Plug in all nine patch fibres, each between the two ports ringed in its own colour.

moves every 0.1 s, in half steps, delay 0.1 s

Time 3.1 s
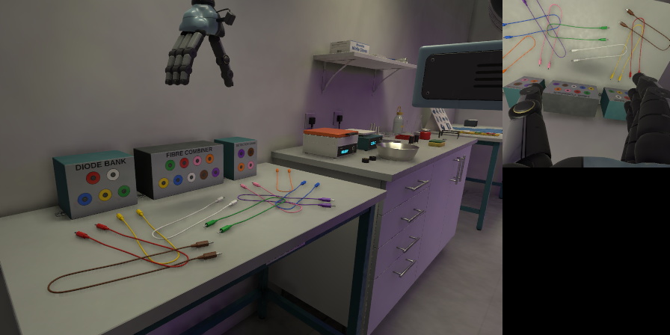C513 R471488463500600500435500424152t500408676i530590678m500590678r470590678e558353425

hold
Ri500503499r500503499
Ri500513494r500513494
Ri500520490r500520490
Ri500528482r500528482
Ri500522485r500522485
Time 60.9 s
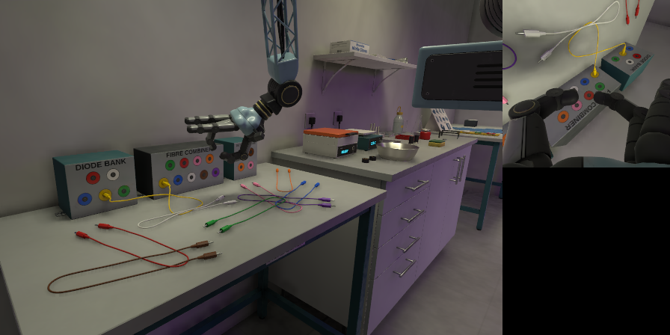C513 R477541479429571504434437459024t500475658i530625657m500522660r470625657e518389424

R505522485518540460500e482482385
R502544490516540457500
R495560494513540457500e452544403
R492574499511538458500e448564431
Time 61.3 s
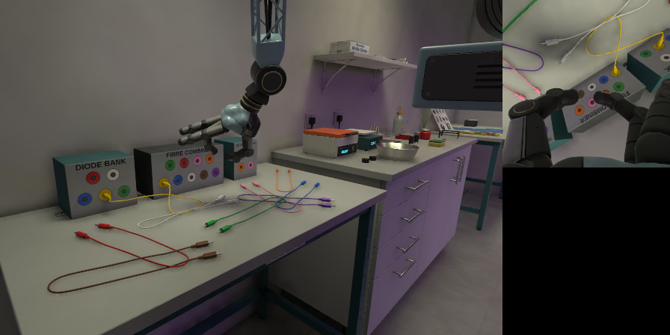C513 R479545476455585529411462474024t500475658i530625657m500522660r470625657e516384402

R488590505510534462500e452576476
R488598508508530466500
R491590508504520478500
R493570504502510490500
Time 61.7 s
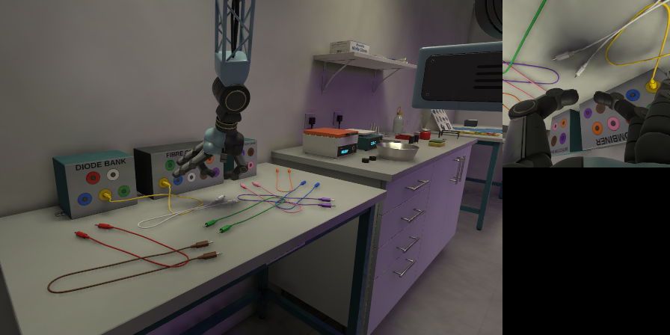C513 R478563477488591541401489496024t500475658i530625657m500522660r470625657e506398397

R498546501
R500528500500500500500
R500512500
R500504500
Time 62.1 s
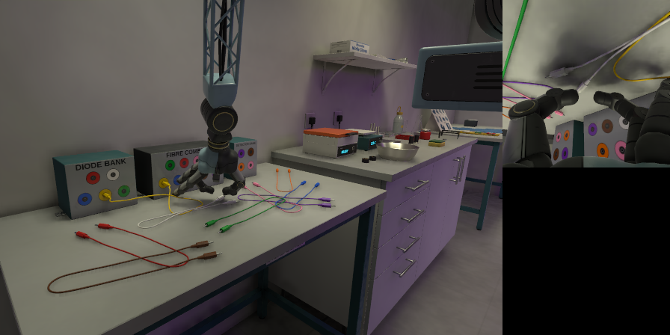C513 R478574477494591542400494500024t500475658i530625657m500522660r470625657e502409399

hold
hold
hold
R501504502500508500500
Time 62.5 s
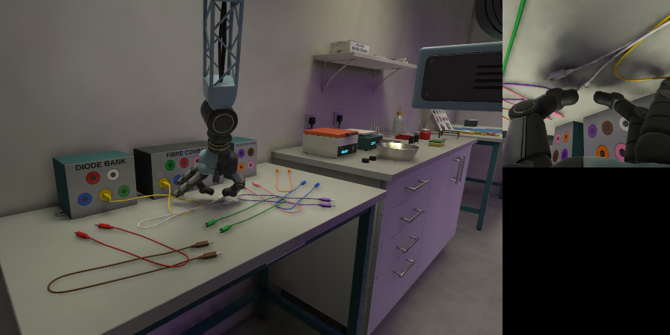C513 R478575477494591542400494500024t500475658i530625657m500522660r470625657e501409399

R501508502500518500500
R500510503500524500500
R501508504501526502500
R500508503501524502500
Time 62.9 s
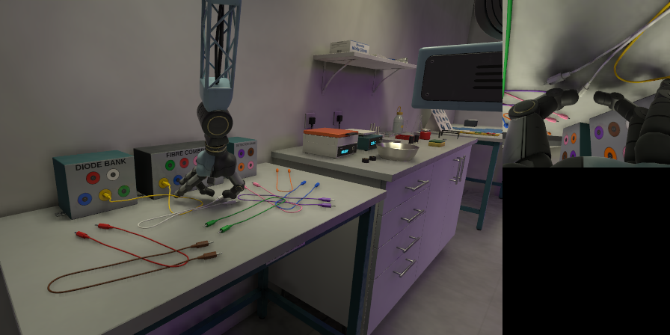C513 R478576478500591542401493513024t500475658i530625657m500522660r470625657e501410401

R501510502500522500500
R500510503500514500500
R500508503500506500500
R502508499
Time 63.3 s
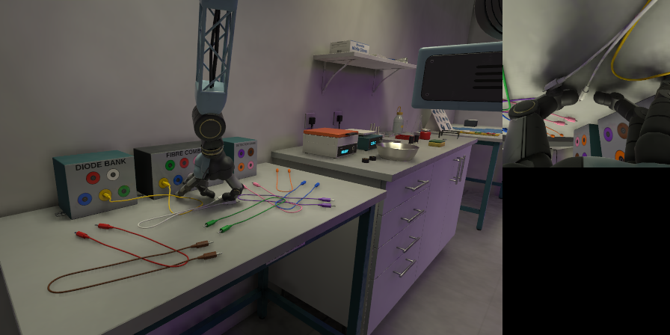C513 R478578478505590542404493526024t500475658i530625657m500522660r470625657e501412402

R500508500
R500500500
hold
hold
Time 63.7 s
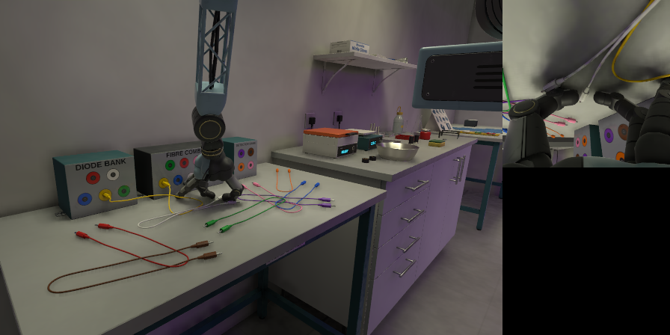C513 R478579478505590542404493526023t500476657i530625657m500522660r470625657e500413403

hold
hold
hold
Rt500500501m500499500
Rt500504500m500495500
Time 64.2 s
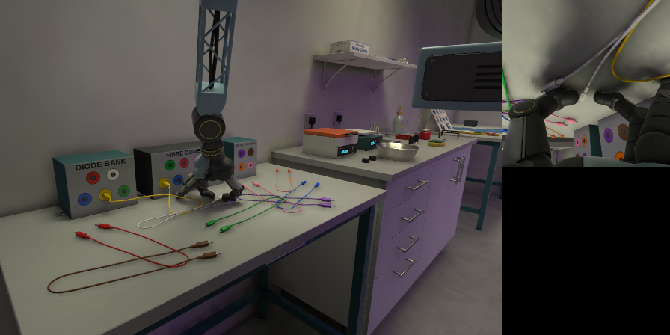C513 R478579478505590542404493526023t500476657i530625657m500522660r470625657e500413403

hold
Rt500504500m500495500
Rt500504500m500495500
Rm500495500
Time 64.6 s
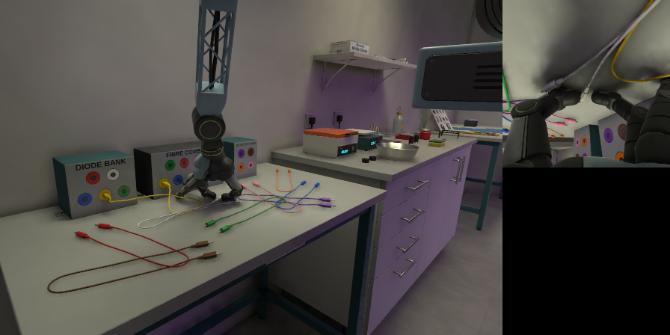C513 R478579478505590542404493526015t500479658i530625657m500518660r470625657e500413403

Rt500503500m500495500
Rt500504500m500495500
Rt500504500m500495500
Rt500499500m500499500
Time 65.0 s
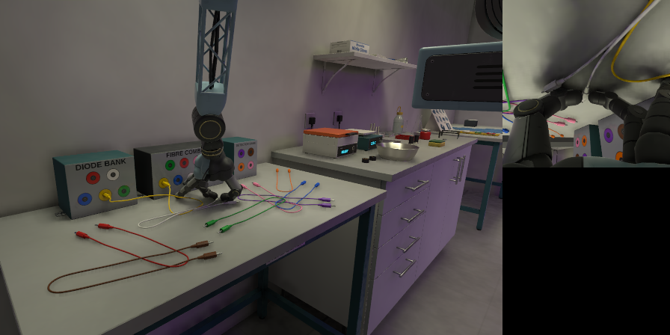C513 R478579478505590542404493526007t500482658i530625657m500513660r470625657e500413402

Rt500506496i500498502m500489493r500498501
Rt500514490i500495505m500477483r500495504
Rt500521485i500491508m500469475r500492507
Rt500518488i500491507m500472479r500492506
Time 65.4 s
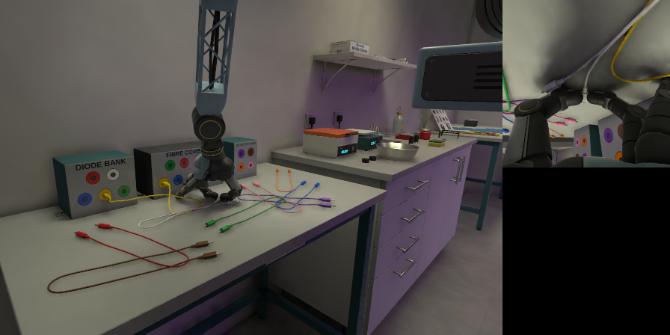C513 R478579478505590542404493526005t500483658i530623658m500511660r470622659e500413402

Rt500517490m500474483r500492506
Rt500519488i500492506m500472480r500492506
Rt500521486i500492506m500469477r500492505
Rt500522484m500468474r500492505
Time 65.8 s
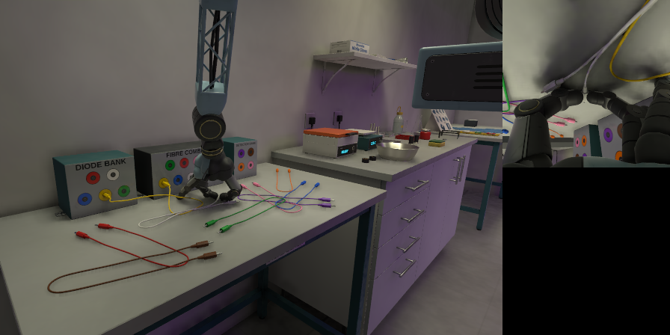C513 R478578478504590542404492526004t500483658i530619662m500511660r470613666e500413402

Ri500492506r500492505
Rr500492505
Rr500492504
Ri500492506r500496502
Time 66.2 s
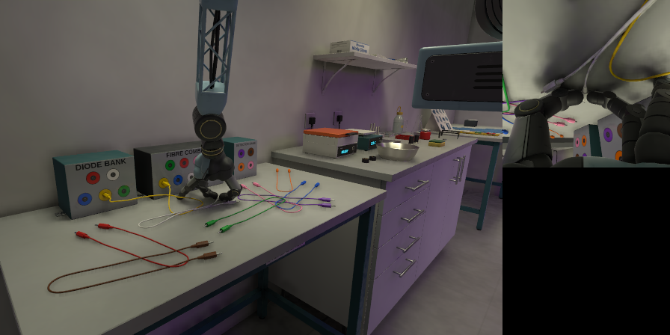C513 R478578478504590542404492526004t500483658i530617663m500511660r470604672e500413402

Rr500498501
Rr500497501
R510490494
R519476486
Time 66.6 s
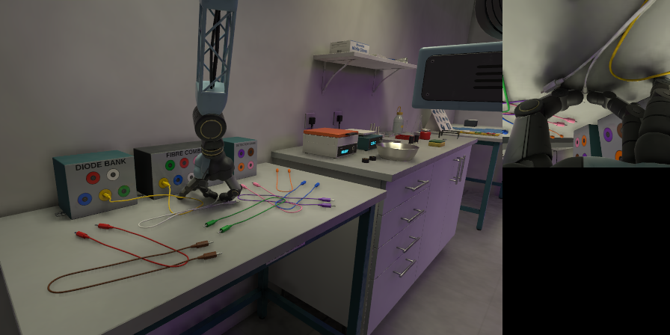C513 R478578478503590542404492526004t500483658i530617664m500511660r470597675e500413402

R533462468502496499500i500492506r500498501
R544454453502492506500t500519486i500493504m500471478r500497501
R547456448502482514500t500516489i500493504m500475483r500494502
R544460456502474520500t500513491m500480487r500494502e504486393
